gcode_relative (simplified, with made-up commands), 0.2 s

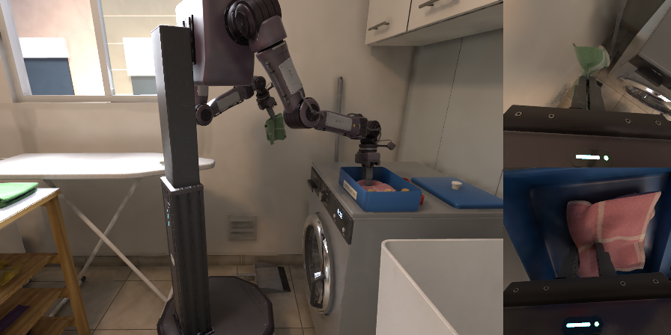R 551 -278 30, -8 -15 -98, -49 -85 18, 26. L 488 293 232, 52 8 -85, 2 -100 -8, 2. Base. Camera -345 -913 407, 48 83 -30, 86 -50 0

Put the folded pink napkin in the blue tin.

T2 G91 G1 X0.0 Y0.0 Z0.0 A0.0 B0.0 C0.0 S0.3
